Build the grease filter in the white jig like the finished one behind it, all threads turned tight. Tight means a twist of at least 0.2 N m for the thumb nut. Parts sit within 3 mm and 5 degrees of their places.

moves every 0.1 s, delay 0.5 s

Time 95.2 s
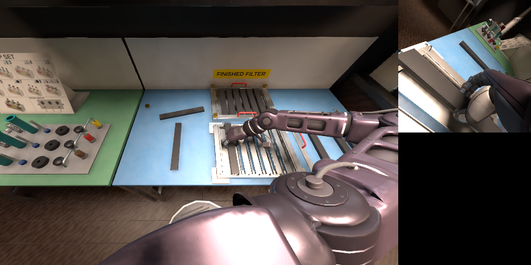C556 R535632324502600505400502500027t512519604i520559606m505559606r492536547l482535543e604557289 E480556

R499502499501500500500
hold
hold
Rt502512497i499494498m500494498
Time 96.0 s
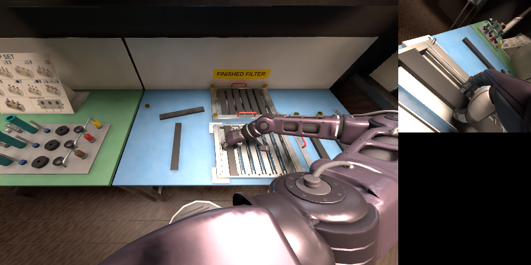C556 R535637324502600506400502500027t512519604i520559606m505559606r491536547l482535543e603559290 E480556

Ri500504500
Rt500499500i500503500m500503500r500499501l500500501
Rm500501500r500500503l500499503
Rr500499504
Ri499499500l501498504
R499499499r501498504l501499503
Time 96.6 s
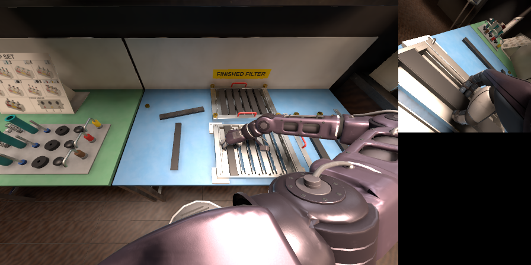C556 R535637324502600506400502500035t512515604i520563605m505562606r491536547l482535543e603559290 E480556

R499494499r500499504l500500502
R498487499r500499503l500500501
R493482500l500500501
R485481501499500500500r500500501
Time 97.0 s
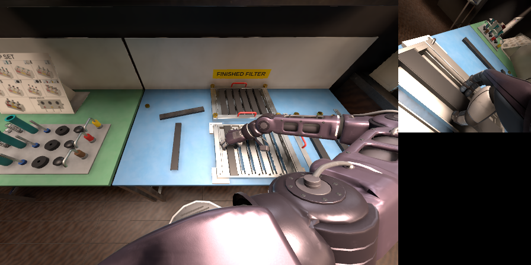C556 R535637324502600506400502500037t512515604i520565605m505564606r491535550l481534546e603559290 E480556

R469487503l501500501e490508516
R454495505499500501500e480517528
R445499507499499501500
R444500507498499501500l500500501
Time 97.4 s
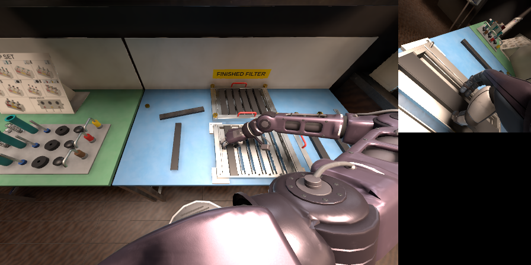C556 R534633324502600506400502500037t512515604i520564605m505564606r491534554l482533548e603558289 E480556

R444499506
R445500505499500501500
R445499505499500502500
R446499506
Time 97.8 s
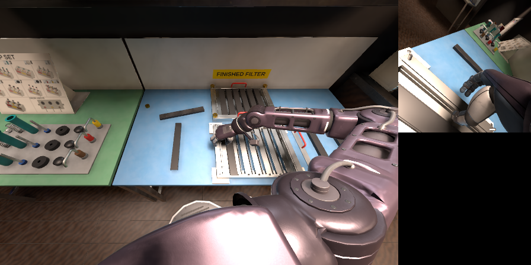C556 R521629325501600505400501500037t512515604i520563605m505564606r491534555l482533549e599561295 E480556

R445499506499500501500
R447500506499499501500e455509522
R458505504e463508515
R471510502500500501500
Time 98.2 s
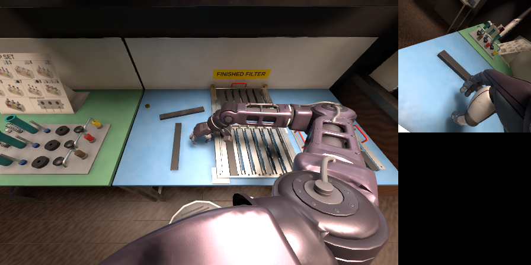C556 R498629328500600502400500499037t512515604i520563605m505564606r491534555l482533550e585571309 E480556

R486509500
hold
hold
hold
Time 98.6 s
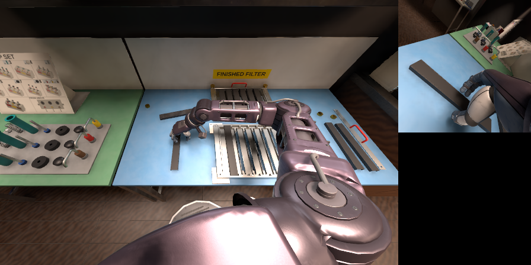C556 R477629330499600500400499498037t512515604i520563605m505564606r491534555l482533550e567577318 E480556

R500508499t500498500i500502500m500502500
R501515500
R500519500
R499516499
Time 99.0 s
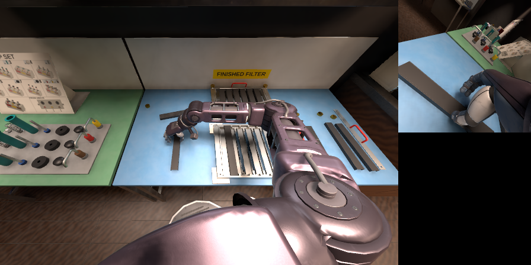C556 R472632331498600500400498498037t512515604i520563605m505564606r491534555l482533550e560580320 E480556

R499510499
hold
hold
hold
